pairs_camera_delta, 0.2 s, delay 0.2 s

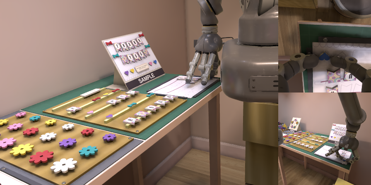R 281 -59 1169, 4 97 24, -59 22 -78, 22, tips 0 -24 158, 30 120 161, 0 22 160, -30 124 157. Camera 321, -9 -95 -30

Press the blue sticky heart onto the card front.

position x=+0 y=-2 z=-1 rotation rx=-0.2 ry=-0.1 rz=+0.3 grip=+1 thumb thumb_x=+0 thumb_y=+0 thumb_z=+0 index index_x=+0 index_y=+5 index_z=-5 middle middle_x=+0 middle_y=+0 middle_z=+0 ring ring_x=+0 ring_y=+0 ring_z=+0
